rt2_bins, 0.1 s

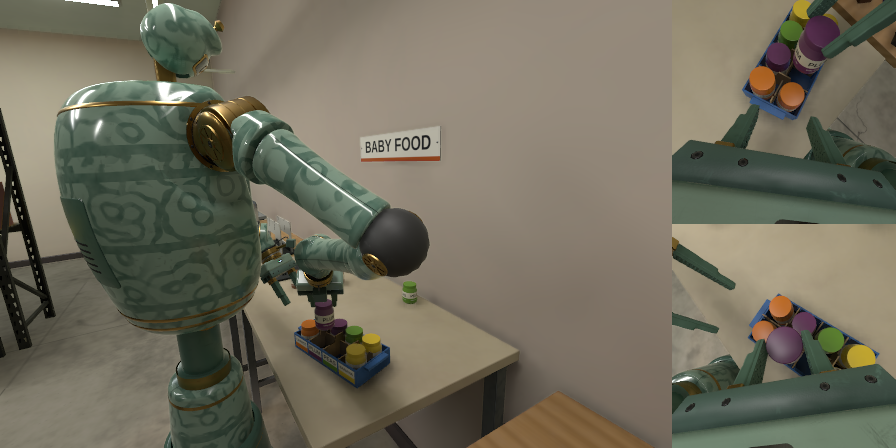R 265 -164 1010, 42 38 -82, 66 -75 -1, 46. L 267 -38 991, 12 -56 -82, -98 -21 0, 65. Base. Camera -264 -731 1388, 71 68 -21, 68 -73 -5

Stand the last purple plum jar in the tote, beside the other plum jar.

0 128 128 128 128 128 128 172 128 128 128 128 128 128 105 128 128 128
